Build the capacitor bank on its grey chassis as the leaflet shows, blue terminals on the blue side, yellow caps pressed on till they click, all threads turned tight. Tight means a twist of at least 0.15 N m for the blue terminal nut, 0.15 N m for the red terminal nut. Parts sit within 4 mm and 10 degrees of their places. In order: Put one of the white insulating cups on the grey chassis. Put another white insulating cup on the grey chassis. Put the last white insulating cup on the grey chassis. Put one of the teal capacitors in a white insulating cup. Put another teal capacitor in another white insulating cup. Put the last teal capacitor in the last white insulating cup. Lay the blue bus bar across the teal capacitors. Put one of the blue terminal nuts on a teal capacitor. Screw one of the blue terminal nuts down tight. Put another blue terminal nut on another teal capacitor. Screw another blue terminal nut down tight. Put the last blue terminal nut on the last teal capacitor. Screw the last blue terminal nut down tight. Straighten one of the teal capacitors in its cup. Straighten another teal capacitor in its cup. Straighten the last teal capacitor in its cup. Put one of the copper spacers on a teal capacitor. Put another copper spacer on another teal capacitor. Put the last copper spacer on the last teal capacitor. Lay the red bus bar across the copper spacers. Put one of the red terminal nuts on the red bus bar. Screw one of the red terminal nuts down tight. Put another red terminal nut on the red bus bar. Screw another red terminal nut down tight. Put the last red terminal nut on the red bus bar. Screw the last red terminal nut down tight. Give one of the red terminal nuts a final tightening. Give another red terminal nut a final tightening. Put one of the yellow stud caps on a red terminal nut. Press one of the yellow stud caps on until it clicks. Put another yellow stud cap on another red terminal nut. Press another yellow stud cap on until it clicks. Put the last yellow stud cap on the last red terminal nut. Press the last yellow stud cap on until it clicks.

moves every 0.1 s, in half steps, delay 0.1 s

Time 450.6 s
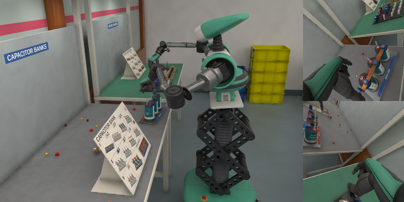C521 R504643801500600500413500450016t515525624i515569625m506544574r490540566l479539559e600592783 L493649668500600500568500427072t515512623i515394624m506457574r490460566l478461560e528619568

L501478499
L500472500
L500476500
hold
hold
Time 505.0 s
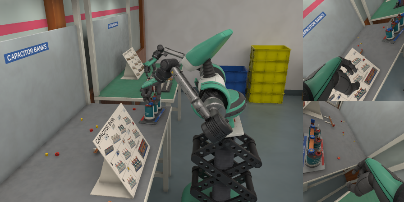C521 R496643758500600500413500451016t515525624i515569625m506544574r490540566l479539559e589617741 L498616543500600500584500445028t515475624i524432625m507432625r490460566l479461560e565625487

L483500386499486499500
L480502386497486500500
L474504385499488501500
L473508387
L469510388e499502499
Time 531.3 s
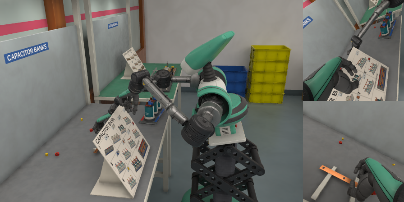C521 R426684595495597476402500519012t517528607i517567608m506543574r490540566l478539560e516620656 L473627546500600500562500422020t515471624i524435625m506436625r490460566l479461559e540618475

R497532500e499534496
R499544499e500546497
R497542500e501546499
R500540500e501542499
R500532500e501536499
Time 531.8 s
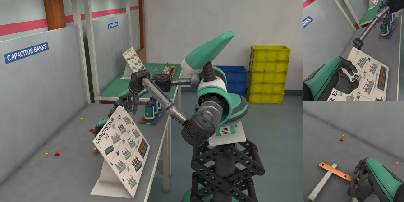C521 R425693594496597476402500519012t517528607i517567608m506543574r490540566l478539560e516630655 L473628546500600500563500422020t515471624i524435625m506436625r490460566l479461559e540618475

R499518501e504522499
hold
hold
Rt500503500i500497500
Rt501505500i501495500
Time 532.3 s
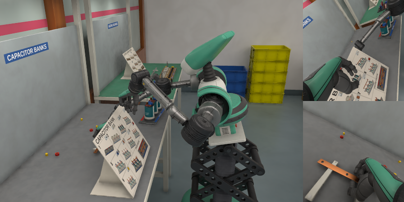C521 R425696595496597476402500519012t517528607i517567608m506543574r490540566l478539560e516633655 L473627546500600500562500422020t515471624i524435625m506436625r490460566l479461559e540618475

Ri501495500
Ri500495500
Rt500496500i500495500
Rt500497500i500499500
Rt500501498i501498498m500500499r500500499l500500499
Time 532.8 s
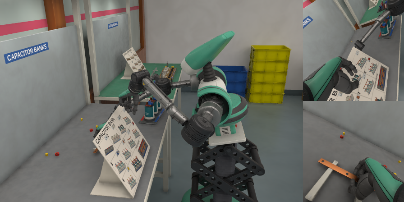C521 R425696595495597476402500519006t518530607i518559608m506543574r490540566l478539560e516633655 L473627546500600500562500422020t515471624i524435625m506436625r490460566l479461559e540618475

Rt500507497i501495497m500500497r500500497l501500497
Rt500508497i501493497m500500497
Rm500500497r500500497l501501497
Rt501508497i502492497m500500497r500500497
Rm500500497r500500497l500500498
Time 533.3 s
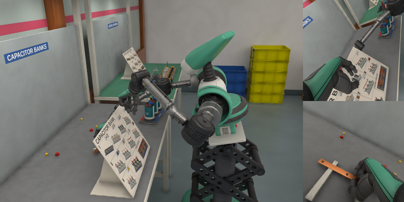C521 R425696595495597476402500519004t518532606i518559608m506544570r490540562l479540556e516633655 L473627546500600500562500422020t515471624i524435625m506436625r490460566l479461559e540618475

Ri501492496m500500497r500500497l500500498
Rm500500497r500500497l500500498
hold
Rm500500497r500501498l500501498
hold
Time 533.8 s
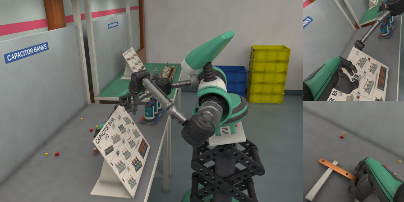C521 R425696595495597476402500519004t518532607i518559608m506544566r490540558l479540553e516632655 L473627546500600500562500422020t515471624i524435625m506436625r490460566l479461559e540618475

hold
R501496499m500501499r500501499l500501499
R500490497
R499482499e501504504
R500478500m500501499r499501499e501504507
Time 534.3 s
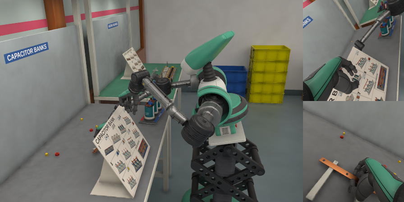C521 R425695594496597476402500519004t518532607i518559608m506544563r490541557l478542551e516632655 L473627546500600500562500422020t515471624i524435625m506436625r490460566l479461559e540618475

R501478501
R500478500
R500484500
hold
hold
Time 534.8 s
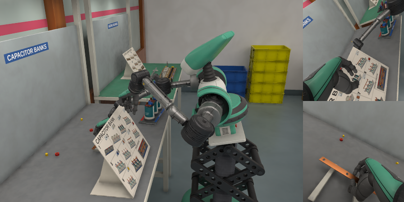C521 R425691594496597476402500519004t518532607i518559608m506545562r490542556l478542551e516632656 L473627546500600500563500422020t515471624i524435625m506436625r490460566l479461559e540618475

hold
R500472500
R501442501
R508412509
R517402522
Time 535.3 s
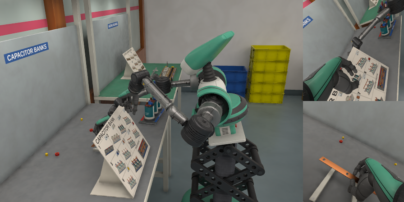C521 R425686594495597476402500519004t518532607i518559608m506545562r490542556l478542551e516630657 L473627546500600500562500422020t515471624i524435625m506436625r490460566l479461559e540618475

R531400540e511448563
R543410556e520450579
R553426571e529460592
R560440581500500500500e538470598
R564456588e546482601
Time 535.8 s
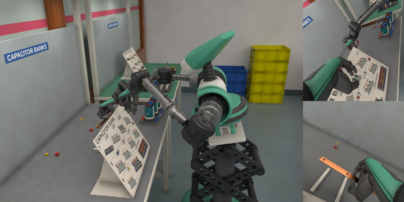C521 R434662607495597476402499519004t518532607i518559608m506545562r490542556l478542551e522617679 L473627546500600500562500422020t515471624i524435625m506436625r490460566l479461559e540618475

R566464591e555482596
R568470593501502499500
R571472593
R571480593t499507496r500501500
R569482594
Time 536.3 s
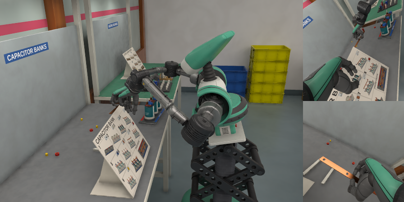C521 R451653630494597476402499520004t518532607i518559608m506545562r490542556l478542551e538615702 L473627546500600500562500422020t515471624i524435625m506436625r490460566l479461559e540618475

R568486595
R569488597501500499500e594502566
R570490595501502499500e598502557
R570490595e601506549
R569492594
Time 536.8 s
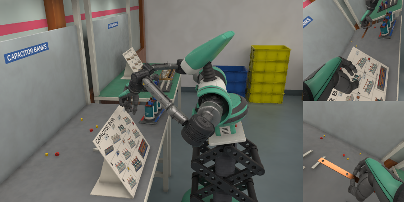C521 R468650654493597477402498521004t518532607i518559608m506545562r490543556l478542551e561616718 L473627546500600500562500422020t515471624i524435625m506436625r490460566l479461559e540618475

R569494594
R570498595501500499500
R570498595
R569500597500502500500
R568502595
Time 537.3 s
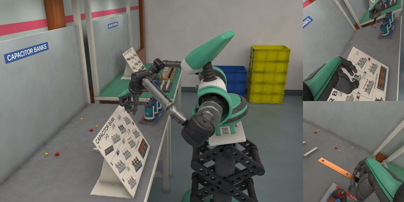C521 R485648678493597477402498522004t518532607i518559608m506545562r490543556l478542551e589621724 L473627546500600500562500422020t515471624i524435625m506436625r490460566l479461559e540618475

R562512587
R554518575501500499500
R537526550
R520530525
R507522507
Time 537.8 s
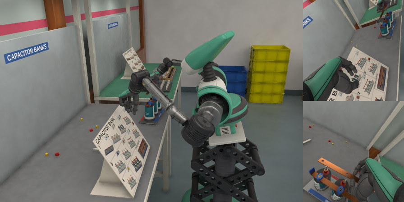C521 R497652696493597477403498522004t517532607i518559608m506545562r490543556l478542551e606623723 L473627546500600500562500422020t515471624i524435625m506436625r490460566l479461559e540618475

hold
hold
R500500500
hold
R500500500500502500500
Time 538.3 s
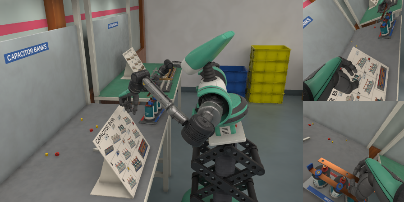C521 R498655697493597477403499522004t517532607i518559608m506545562r490543556l478542551e607623722 L473627546500600500562500422020t515471624i524435625m506436625r490460566l479461559e540618475

R500500500501504499500
R500500500501504499500
R500500500501504499500
R500500500501504499500
R500502500501504499500
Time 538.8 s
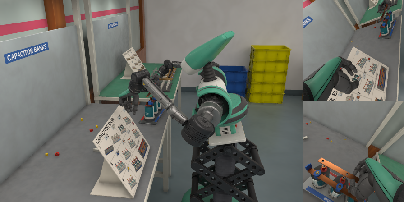C521 R498655698494597479403499526004t517532607i518559608m506545562r490543556l478542551e606623722 L473627546500600500562500422020t515471624i524435625m506436625r490460566l479461559e540618475

R500502500501504499500
R501504499501504499500
R501510501
R501514501
hold
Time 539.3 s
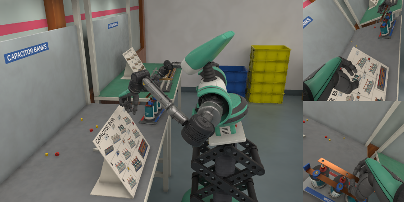C521 R498657698494598480404500528004t517532607i518559608m506545562r490543556l478542551e606623723 L473627546500600500562500422020t515471624i524435625m506436625r490460566l479461559e540618475

hold
hold
R500500500
hold
R500502500
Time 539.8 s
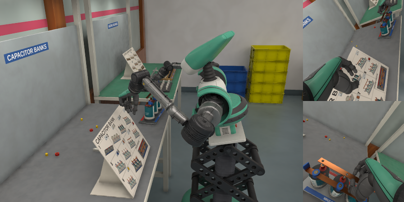C521 R498658698494598480404500528004t517532607i518559608m506545562r490543556l478542551e607623722 L473627546500600500562500422020t515471624i524435625m506436625r490460566l479461559e540618475

R500502500
R500504500
R500504500
R500504500
R501504499
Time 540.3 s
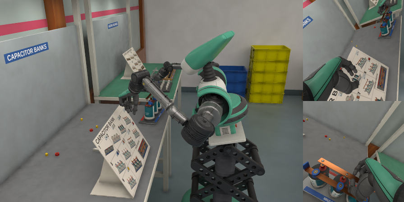C521 R498659698494598480404500528004t517532607i518559608m506545562r490543556l478542551e607623722 L473627546500600500562500422020t515471624i524435625m506436625r490460566l479461559e540618475

R501504499
hold
R500500500
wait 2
R500500500
R501504501
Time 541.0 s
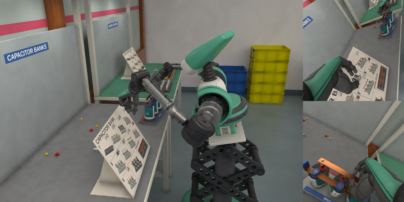C521 R498660698494598480404500528004t517532607i518559608m506545562r490543556l478542551e607623722 L473627546500600500562500422020t515471624i524435625m506436625r490460566l479461559e540618475

R501508501
R501510499
R500510500
R500510500
R501510501
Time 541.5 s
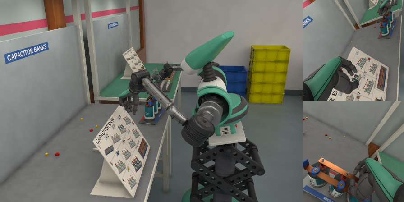C521 R498663698494598480404500528004t517532607i518559608m506545562r490543556l478542551e607623722 L473627546500600500562500422020t515471624i524435625m506436625r490460566l479461559e540618475

R501510499e503508503
R501510499
R500508500
R500506500
hold
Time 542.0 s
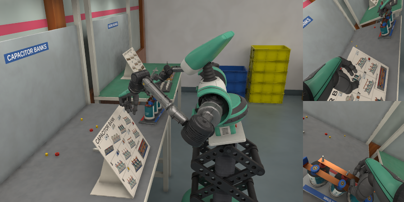C521 R498665698494598480404500528004t517533607i518559608m506545562r490543556l478542551e607625722 L473627546500600500562500422020t515471624i524435625m506436625r490460566l479461559e540618475

R500498500
hold
hold
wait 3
Rt499505497i501494497
Rt500502499i501498499
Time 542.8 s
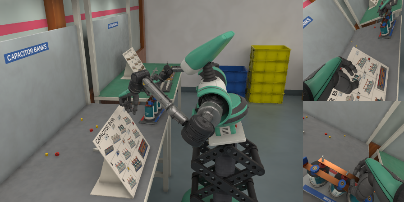C521 R498665698494598480404500528004t517533607i518559608m506545562r490543556l478542551e607624722 L473627546500600500562500422020t515471624i524435625m506436625r490460566l479461559e540618475

Rt500499500i500501500
Rt500498500
Rt500497500i499502500
Rt500494501i499507500m500499504r500498502l500499501
Rt500497500m500499506r500499504l501498505
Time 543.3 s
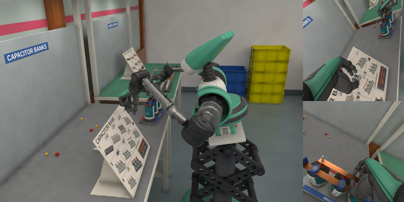C521 R498665698494598480404500528008t517530607i518561608m506545563r490543556l478542551e607624722 L473627546500600500562500422020t515471624i524435625m506436625r490460566l479461559e540618475

Rm500500506r500499503l500499503
Rm500500506r500499506l501499505
Rm500499505l501499504
Rm500499504r500499505
Rr500500502l500500502
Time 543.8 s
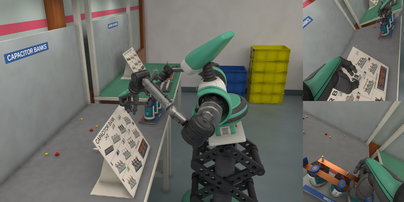C521 R498665698494598480404500528013t517527607i517567608m506544572r490540563l479539557e607624722 L473627546500600500562500422020t515471624i524435625m506436625r490460566l479461559e540618475

Rr500500502l500500501
Rm500500501r500500501
hold
R501496499
R501480499
R501462501
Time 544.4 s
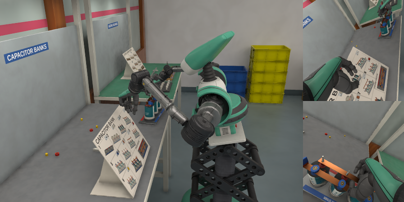C521 R498665698494598480404500528012t517527607i517567608m506543574r490540566l479539559e607624722 L473627546500600500562500422020t515471624i524435625m506436625r490460566l479461559e540618475

R500456500
R500462500
R500476500
hold
hold
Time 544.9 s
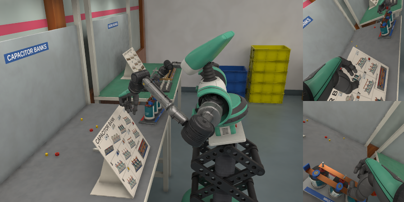C521 R498656698494598480404500528012t517527607i517567608m506543574r490540566l479539559e606624723 L473627546500600500562500422020t515471624i524435625m506436625r490460566l479461559e540618475

hold
hold
hold
R500502500
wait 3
Rt500499501i500501502
Rt500494508i498509510
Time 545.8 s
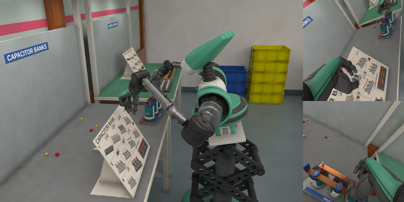C521 R498657698494598480404500528013t517527607i517567609m506543574r490540566l479539559e606624723 L473627546500600500562500422020t515471624i524435625m506436625r490460566l479461559e540618475

Rt501480516i497523516
Rt501470515i498531512
Rt498470507i500524504
Ri501513499
Rt498491499i501506499
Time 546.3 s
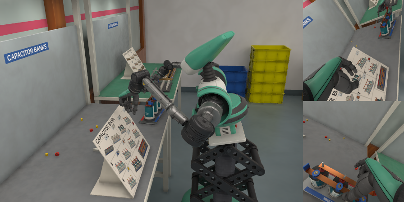C521 R498657698494598480404500528064t517493624i515601625m506543574r490540566l479539559e606624723 L473627546500600500562500422020t515471624i524435625m506436625r490460566l479461559e540618475

Rt499496499
hold
hold
R485492516
R467486538503500500500
R448482558507498499500
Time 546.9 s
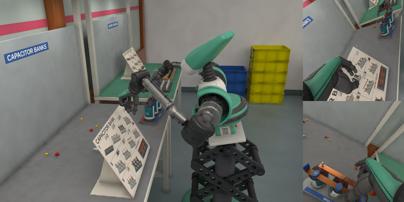C521 R497656699494598480404500528072t515487623i515606624m506543574r490540566l479539559e605624723 L473627546500600500562500422020t515471624i524435625m506436625r490460566l479461559e540618475

R437482571510498499500
R430480577510496499500
R428482579511496498500
R428484579511498498500
R427486580513498499500
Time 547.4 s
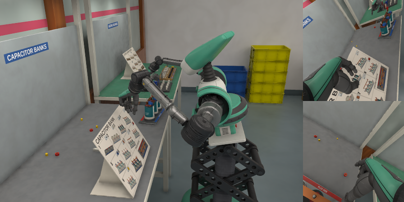C521 R481652716496599486403500525072t515487623i515606624m506543574r490540566l479539559e590622724 L473627546500600500562500422020t515471624i524435625m506436625r490460566l479461559e540618475

R428488581513498499500e423486492
R428492581513496496500e414482486
R428494579511498498500
R433502575510498499500
R446506560508498500500
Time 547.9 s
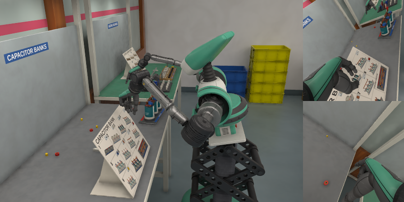C521 R461650738500600496403501522072t515487623i515606624m506543574r490540566l479539559e564618720 L473628546500600500563500422020t515471624i524435625m506436625r490460566l479461559e540619475

R463512542
R482508522506500500500
hold
hold
hold
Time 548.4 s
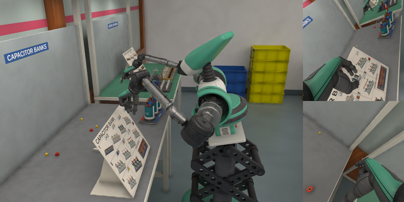C521 R455652746500600500402500521072t515487623i515606624m506543574r490540566l479539559e557618717 L473627546500600500562500422020t515471624i524435625m506436625r490460566l479461559e540619475

B500500501
B500501508
B501503522
B501505539
B501506554
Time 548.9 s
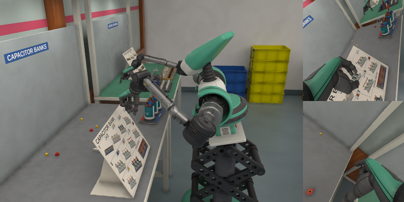C521 R451652742500600500402500519072t515487623i515606624m506543574r490540566l479539559e554618716 L474627543500600500564500423020t515471624i524435625m506436625r490460566l479461559e543619473

B501507565
B501508572
B501509574
B501508572
R500498500 B501508566
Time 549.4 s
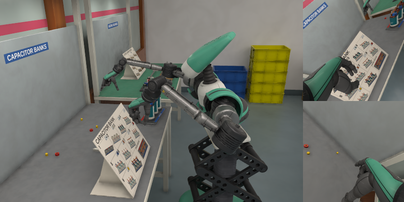C521 R417652696500600500400500494072t515487623i515606624m506543574r490540566l479539559e521618695 L490627510500600500582500442020t515471624i524435625m506436625r490460566l479461559e576619458

B501506556
B501505543
B501503527
B501501513
B504499512
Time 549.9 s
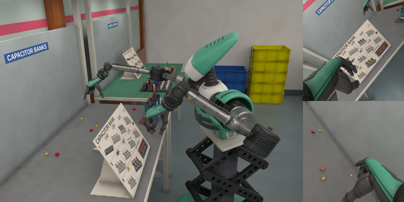C521 R402651665500600500402500478072t515487623i515606624m506543574r490540566l479539559e507618681 L503627491500600500589500455020t515471624i524435625m506436625r490460566l479461559e593619455

B508497525
B514496542
R496502495500500500500 B519494556
B523494566
B524494573
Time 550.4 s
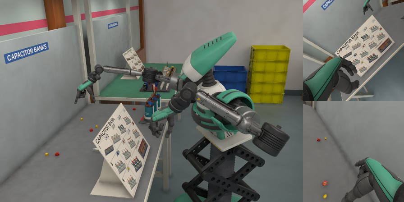C521 R390651644500600500405500468072t515487623i515606624m506543574r490540566l479539559e492618672 L509627482500600500594500465020t515471624i524435625m506436625r490460566l479461559e602619456

B524494574
B523493571
B521494564
B517495553
B512497539
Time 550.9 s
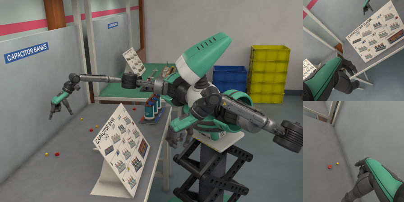C521 R369652590500600500416500445072t515487623i515606624m506543574r490540566l479539559e462618643 L525627463500600500599500490020t515471624i524435625m506436625r490460566l479461559e622619461

B507498522
hold
hold
hold
hold
